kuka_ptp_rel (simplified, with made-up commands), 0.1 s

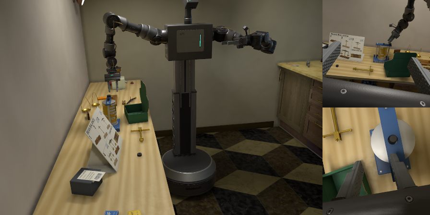R joints -38 125 -57 118 37 -9 -74, 307 -611 1070, 47 0 -88, 0 -100 0, 44. L joints 56 62 -39 120 -32 36 -105, 454 170 1387, 1 -100 -7, -99 -1 -13, 110. Torso joints 924. Base. Camera 2267 -494 1637, -93 11 -35, 13 99 -3

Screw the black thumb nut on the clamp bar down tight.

R: PTP_REL {A1 -2.06, A2 1.34, A3 1.40, A4 -2.46, A5 -1.10, A6 4.24, A7 -2.74}
L: PTP_REL {A1 -0.07, A2 -0.04, A3 -0.08, A4 -0.05, A5 -0.01, A6 -0.02, A7 -0.15}
SET_torso({t1 0.9})
